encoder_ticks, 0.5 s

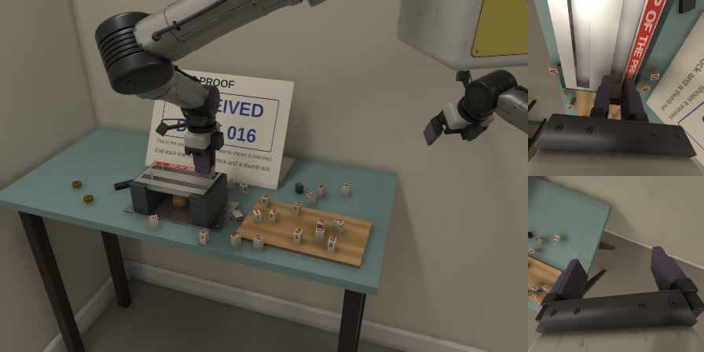R joints -33 1 -24 134 -24 -69 20, 262 -121 961, 57 0 -82, 0 -100 0, 94. L joints 22 65 -59 93 60 -59 -92, 377 456 876, 0 0 -100, 86 -50 0, 18. Torso joints 536. Base. Camera -592 498 1422, 84 -17 -52, -20 -98 0
1667,2065,1772,3568,1778,1268,2276,94,2294,2783,1379,3102,2734,1373,1004,18,536,0,0,2048

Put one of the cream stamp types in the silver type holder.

1667,2065,1772,3568,1778,1268,2276,94,2295,2775,1375,3093,2731,1371,998,13,536,0,0,2048
